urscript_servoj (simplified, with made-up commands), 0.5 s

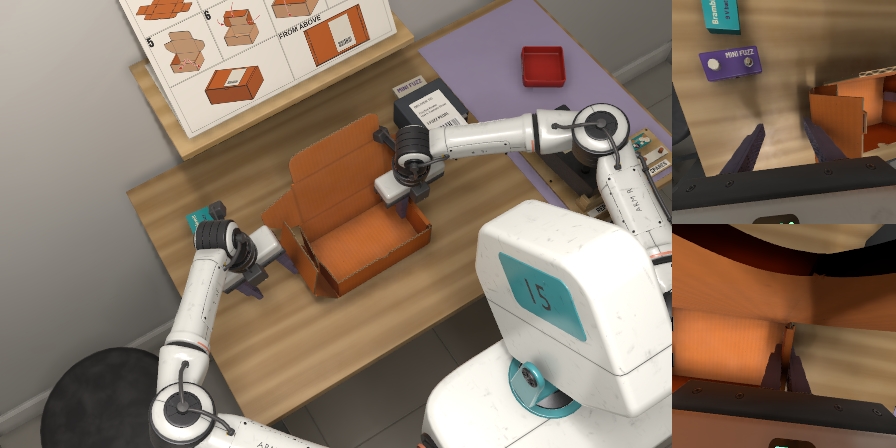R joints 99 20 -107 79 -83 75 -123, 541 -94 23, 8 -1 -100, 2 -100 1, 9. L joints 106 43 -114 84 -65 70 -145, 530 212 61, 1 -25 -97, 2 -97 25, 72. Torso joints 298. Base. Camera -45 313 1341, 43 -18 -89, -51 -86 -7
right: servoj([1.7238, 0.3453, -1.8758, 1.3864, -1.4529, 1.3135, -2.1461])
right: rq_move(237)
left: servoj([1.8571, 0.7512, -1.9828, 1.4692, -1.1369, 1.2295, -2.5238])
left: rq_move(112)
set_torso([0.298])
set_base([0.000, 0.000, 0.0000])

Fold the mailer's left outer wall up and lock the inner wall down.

right: servoj([1.7066, 0.3380, -1.8787, 1.3719, -1.4477, 1.3050, -2.1583])
right: rq_move(255)
left: servoj([1.7420, 0.8904, -1.8949, 1.5439, -0.9835, 1.0003, -2.7037])
left: rq_move(111)
set_torso([0.296])
set_base([0.000, 0.000, 0.0005])
